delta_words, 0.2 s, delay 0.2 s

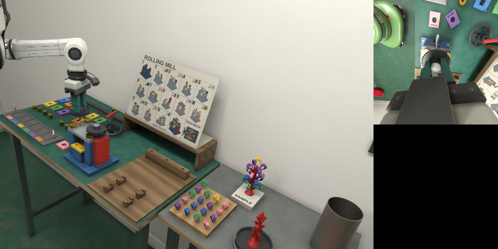R -364 520 1055, 1 100 0, 30 -1 96, 26. Base. Camera 741, 6 46 89, 99 -12 0

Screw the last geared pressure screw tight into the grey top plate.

R left 1 down 8 away 1 ccw 2 close 26
